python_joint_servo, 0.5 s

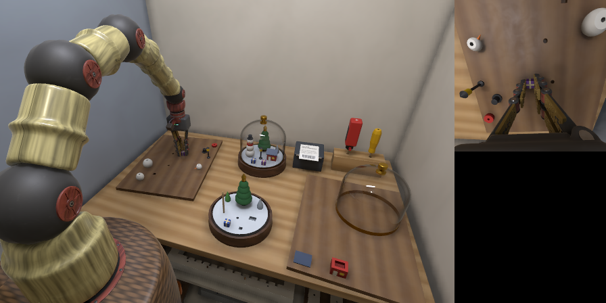R joints -9 46 27 61 0 46 7, 739 108 36, -1 -1 -100, -3 100 0, 17. Torso joints 285. Base. Camera -164 -379 668, 81 24 -54, 27 -96 -3
arm.servo_j([-0.151, 0.803, 0.479, 1.056, -0.004, 0.807, 0.121])
arm.gripper.move(0.017)
torso.move(0.285)
base.move(0.000, 0.000, 0.000)

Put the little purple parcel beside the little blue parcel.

arm.servo_j([-0.145, 0.726, 0.483, 1.106, -0.003, 0.822, 0.113])
arm.gripper.move(0.007)
